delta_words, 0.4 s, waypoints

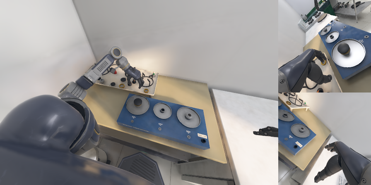R 466 386 54, 0 100 0, 14 0 99, 96, tips 15 -12 123, 21 106 124, 4 106 125, -13 107 122, -28 104 102. L -29 466 455, 3 100 -1, -95 3 31, 55, tips 15 -12 125, 24 -82 126, 7 -81 125, -10 -41 66, -21 -39 59. Base. Head 28 50. Camera 611, 0 77 64, 100 0 0

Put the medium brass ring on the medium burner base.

R right 0 L left 98 down 12 away 60 cw 7t500500500i500500500m500500500r500500500l500500500 B500500500 E499500
